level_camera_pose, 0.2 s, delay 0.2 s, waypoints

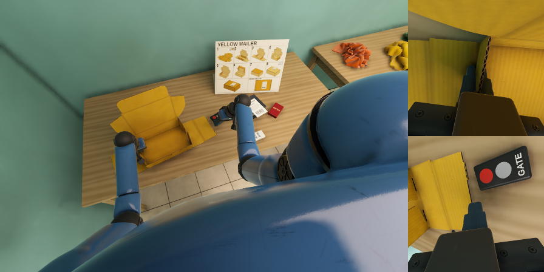R 69 796 513, -49 87 4, 80 43 41, 0. L -341 812 359, -9 96 25, 93 -1 37, 6. Base. Camera 831, 0 88 48, 100 0 0
R517699378451587504580543541000 L415703340491596525593499537006 B500500500

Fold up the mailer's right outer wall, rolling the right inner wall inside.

R517700378452587504580543542000 L415704340493597525593497537000 B501500500
